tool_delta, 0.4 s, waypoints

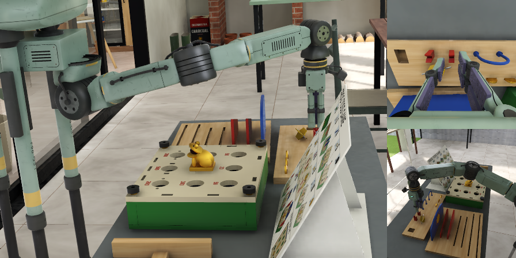R 307 525 1742, 0 100 1, -17 0 -99, 27. Base. Camera 611, -2 29 96, 100 7 0

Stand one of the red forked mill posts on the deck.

R501500540500500500500 B500500500
